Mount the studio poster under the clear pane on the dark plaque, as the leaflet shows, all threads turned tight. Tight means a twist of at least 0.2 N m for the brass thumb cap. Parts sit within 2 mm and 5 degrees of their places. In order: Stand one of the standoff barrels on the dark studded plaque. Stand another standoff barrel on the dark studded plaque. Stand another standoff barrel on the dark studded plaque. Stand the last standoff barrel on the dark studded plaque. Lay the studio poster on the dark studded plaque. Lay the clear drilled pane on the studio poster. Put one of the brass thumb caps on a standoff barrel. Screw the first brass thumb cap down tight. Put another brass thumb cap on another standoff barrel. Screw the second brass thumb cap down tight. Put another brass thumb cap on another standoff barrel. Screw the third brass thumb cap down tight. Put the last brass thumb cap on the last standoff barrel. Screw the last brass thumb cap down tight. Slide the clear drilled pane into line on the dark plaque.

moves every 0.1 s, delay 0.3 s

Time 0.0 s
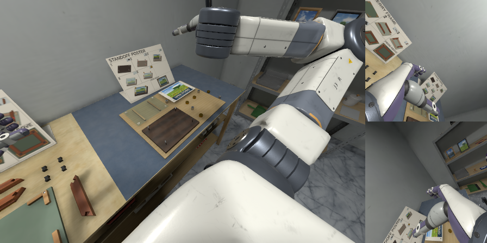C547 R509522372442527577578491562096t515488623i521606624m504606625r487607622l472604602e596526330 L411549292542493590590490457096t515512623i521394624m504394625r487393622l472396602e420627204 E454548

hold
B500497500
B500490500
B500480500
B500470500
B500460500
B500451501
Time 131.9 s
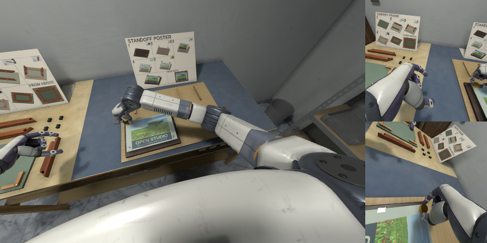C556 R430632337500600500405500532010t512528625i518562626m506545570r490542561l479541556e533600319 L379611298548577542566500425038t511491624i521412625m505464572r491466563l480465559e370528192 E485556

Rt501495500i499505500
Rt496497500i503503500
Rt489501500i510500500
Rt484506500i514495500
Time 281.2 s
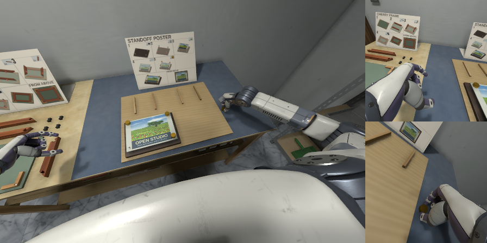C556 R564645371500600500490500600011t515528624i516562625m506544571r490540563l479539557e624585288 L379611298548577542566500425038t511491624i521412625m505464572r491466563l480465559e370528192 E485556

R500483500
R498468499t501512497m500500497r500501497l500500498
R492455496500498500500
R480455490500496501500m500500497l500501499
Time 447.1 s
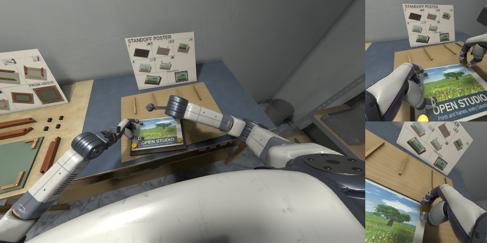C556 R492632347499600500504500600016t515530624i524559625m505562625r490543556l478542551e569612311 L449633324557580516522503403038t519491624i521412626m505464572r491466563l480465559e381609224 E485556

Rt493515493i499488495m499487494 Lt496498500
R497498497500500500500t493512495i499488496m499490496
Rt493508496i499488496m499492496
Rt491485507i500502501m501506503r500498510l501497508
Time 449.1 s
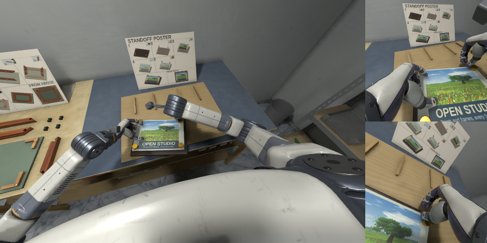C556 R492632347500600500508500600011t511532625i524558626m506558626r490540566l479539559e569612311 L449633324557580515522503403039t520492625i521412626m505464572r491466563l480465559e382609224 E485556

R497500502t499497501 Lt495499499
R496499502t500499501 Lt495499499
R497498502t502502500 Lt494499499
R498498502t505506499 Lt495499500
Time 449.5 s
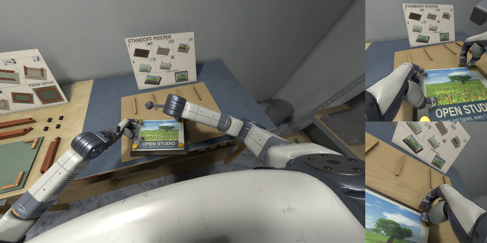C556 R492632348500600500508500600014t509529625i524558626m506558626r490540566l479539559e568612311 L449633324557580515522503403039t519492625i521412626m505464572r491466563l480465559e381609224 E485556

R499498502t505507499 Lt496499500
Lt498500500
Lt499500500
Lt500500501
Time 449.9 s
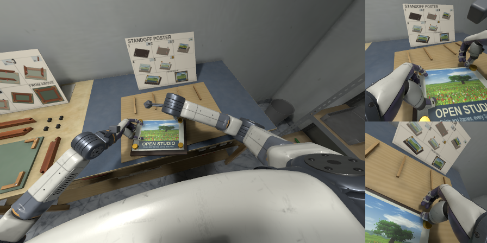C556 R491631349500600500508500600011t512531625i524558626m506558626r490540566l479539559e567612312 L449632324558580515522503403038t517491624i521412626m505464572r491466563l480465559e381609224 E485556

Lt501500500
Lt501500500
R500500500t501500500 Lt501500500
R500498500 Lt501500500
R500495500
R500493500
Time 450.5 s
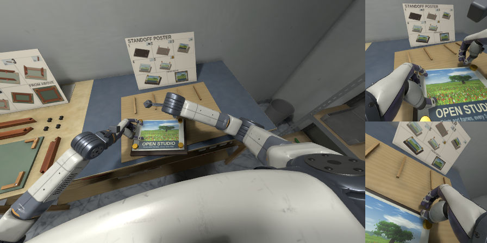C556 R491631349500600500507500600007t514535625i524558626m506558626r490540566l479539559e567612312 L449633324557580515522503403038t519491624i521412626m505464572r491466563l480465559e381609224 E485556

R500492500 Lt499500500
R500492500 Lt498500500
R500493500 Lt497500500
Lt496500500
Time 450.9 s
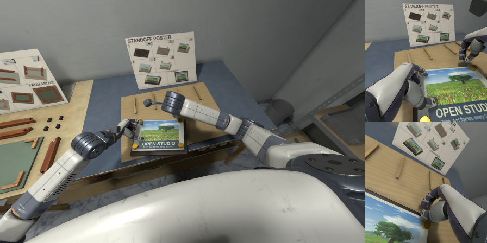C556 R491629349500600500508500600007t515536625i524558626m506558626r490540566l479539559e566611312 L449633324557580515522503403038t520491624i521412626m505464572r491466563l480465559e381609224 E485556

hold
Lt496500500
hold
hold
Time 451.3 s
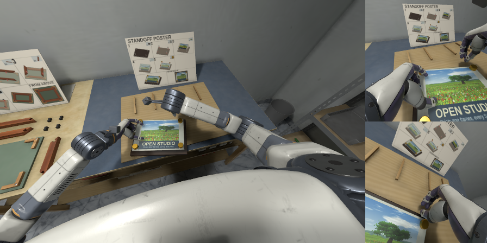C556 R491627349500600500507500600007t515536625i524558626m506558626r490540566l479539559e566610313 L449633324557580515522503403038t518491624i521412626m505464572r491466563l480465559e381609224 E485556

R502500497500495500500t500490500i500510500m500510500
R504500494500490500500t500485500i500515500m500516500
R507500492500484500500 Lt497500500
R508500491500479500500 Lt498500500
R509500490500476500500
R508500490500475500500e534489497 Lt499500500
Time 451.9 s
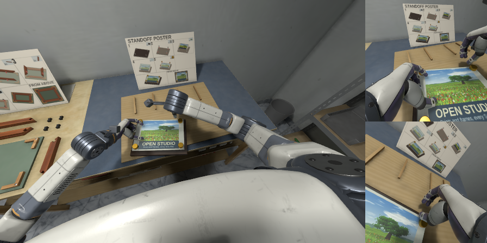C556 R492627347500600500499500600028t515526625i524569626m506569626r490540566l479539559e568610313 L449633324558580515522503403038t518491624i521412626m505464572r491466563l480465559e381609224 E485556

R507500491500478500500
R506500493499482500500
R505500494499487500500 Lt499500500
R504500496500492500500
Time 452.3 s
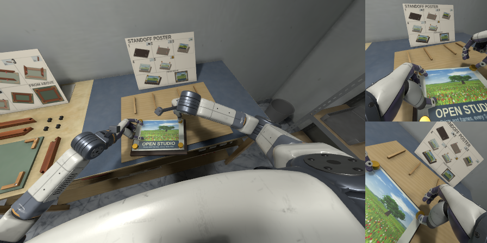C556 R495627343500600501467500594038t515521625i524573626m506574626r490540566l479539559e580608311 L449633324558580515522503403038t518491624i521412626m505464572r491466563l480465559e381609224 E485556

R503500497500495500500
hold
hold
hold
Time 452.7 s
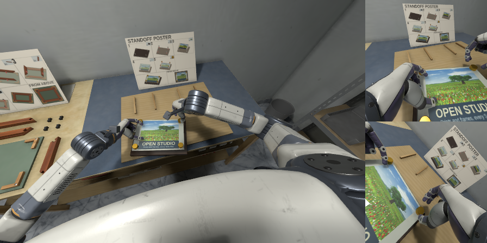C556 R497627341500600500452500588038t515521625i524573626m506574626r490540566l479539559e587605310 L449633324557580515522503403038t519491624i521412626m505464572r491466563l480465559e381609224 E485556

hold
R492499499500496500500 L498489499
R485498499500493500500 L493478498t498500500
R486498499500494500500 L478470494501499500500t496500500
R491499500500495500500 L463472488500497499500t495499500
R483498499500488501500 L451479484500494499500t495499500
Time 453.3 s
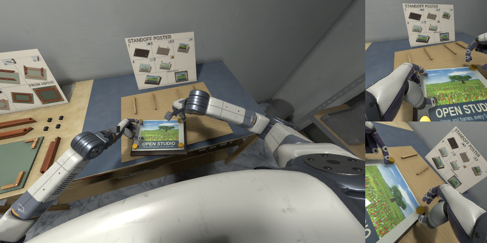C556 R496627341500600500449500586038t515521625i524573626m506574626r490540566l479539559e588604310 L449632324557580515522502403038t518491624i521412626m505464572r491466563l480465559e381608224 E485556

R469496499500478501500 L448486482500491498500
R459495498500470500500 L446491482500489498500
R459496499500468500500 L448492483500488498500
R470497499500474501500 L460494487500490499500e484431480
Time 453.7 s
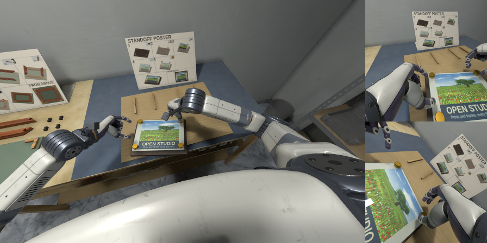C556 R491626340500600500440500580038t515521625i524573626m506574626r490540566l479539559e584604312 L436621320557580518526503404037t513490624i521412626m505464572r491466563l480465559e372596217 E485556

R481498499500483501500 L476495491500494499500e491451490
R488499499500488501500 L483496494500496499500e499480489
R488500500500489500500 L483497494500496499500e506505483
R487499500500489500500 L480498494500495500500e508513480
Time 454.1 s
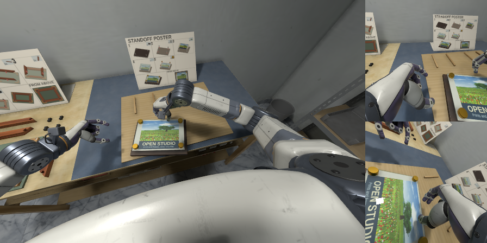C556 R476624340500600500414500551038t515521625i524573626m506574626r490540566l479539559e576601318 L417618314556579527541502409037t512490624i521412626m505464572r491466563l480465559e364570204 E485556

R486499499500489500500 L480498493500495500500e510517479
R479500499500483500500 L470495490500492499500e517527471
R468501499500474500500 L455493485500489498500
R458501499500471501500 L446492482500488498500
